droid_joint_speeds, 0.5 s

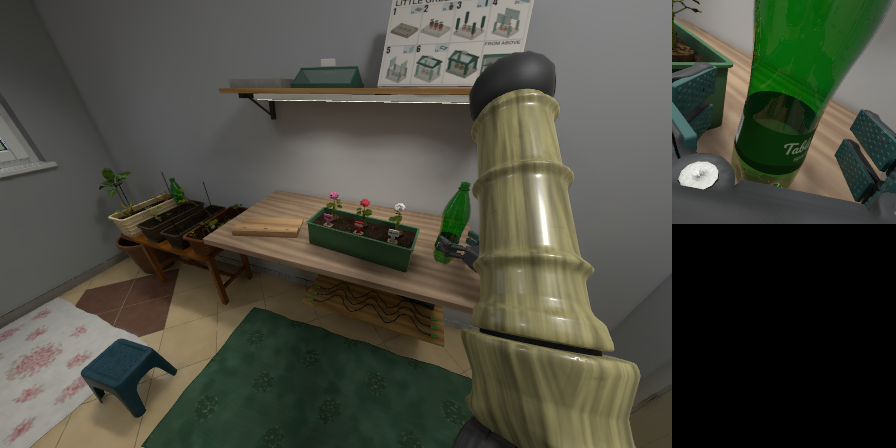R joints 138 29 -57 126 -46 95 -159, 515 -727 115, 98 -20 -7, -20 -98 -1, 112. Torso joints 527. Base. Head -28 31. Camera 130 -43 579, 76 -40 -52, -47 -88 0

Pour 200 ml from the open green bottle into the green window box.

[0.06, 0.04, -0.29, 0.21, -0.22, 0.26, -0.07, 0.00, 0.001, 0.000, 0.000, 0.000, 0.00, 0.00]
